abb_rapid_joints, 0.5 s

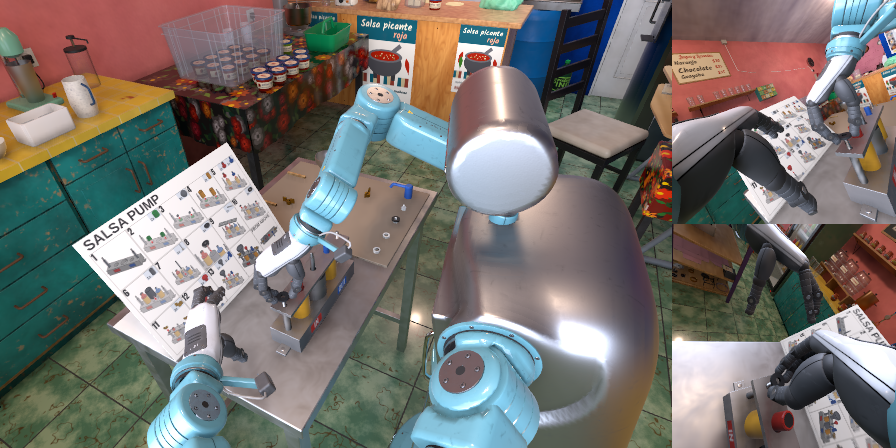R joints 120 10 -95 110 71 -69 74, 446 85 150, 0 0 -100, 83 55 0, 18, tips 15 29 124, 21 63 125, 4 61 125. L joints 63 78 -51 120 127 -28 -25, 488 193 176, 15 -62 -77, -64 53 -56, 96, tips 15 12 123, 21 -106 124, 4 -106 125. Torso joints 224. Base. Camera 153 509 730, 30 -71 -63, -93 -36 -3
T_ROB_R: MoveAbsJ [119.8,9.7,-94.9,109.8,70.8,-68.9,73.7], vmax, fine, tool0;
T_ROB_R: g_MoveTo 17.8;
T_ROB_R: Set_thumb [15.3,29.1,124.3];
T_ROB_R: Set_index [20.7,63.3,125.3];
T_ROB_R: Set_middle [4.1,60.6,125.3];
T_ROB_L: MoveAbsJ [63.4,78.3,-51.5,119.9,126.8,-28.0,-25.2], vmax, fine, tool0;
T_ROB_L: g_MoveTo 96.0;
T_ROB_L: Set_thumb [15.2,12.0,123.1];
T_ROB_L: Set_index [21.2,-105.7,124.2];
T_ROB_L: Set_middle [4.1,-106.2,125.3];
Set_torso [224.2];
Set_base [0.0,0.0,0.0];

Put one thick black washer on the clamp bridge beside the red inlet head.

T_ROB_R: MoveAbsJ [119.5,9.9,-95.1,109.8,70.4,-68.7,73.6], vmax, fine, tool0;
T_ROB_R: g_MoveTo 3.2;
T_ROB_R: Set_thumb [15.8,33.4,123.4];
T_ROB_R: Set_index [21.2,59.7,124.4];
T_ROB_R: Set_middle [4.1,59.7,125.0];
Set_base [0.0,-0.1,0.0];
